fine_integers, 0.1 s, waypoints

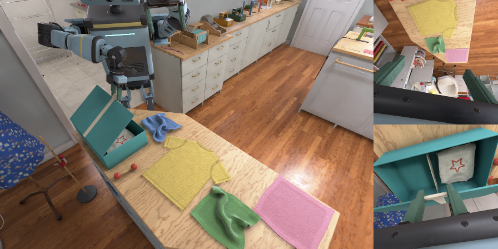R 481 -49 249, 17 -26 -95, 83 55 0, 40. L 591 230 595, 48 9 -87, -17 98 1, 110. Base. Camera 1327 140 818, -70 15 -70, 21 98 0
48099,-4879,24944,13558,25201,-2151,4000,59075,23011,59495,-2256,26183,735,11000,0,0,0

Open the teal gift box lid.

50881,-8944,30550,13562,25169,-2180,3705,59051,22894,59579,-2305,26166,665,11000,-9,-28,5
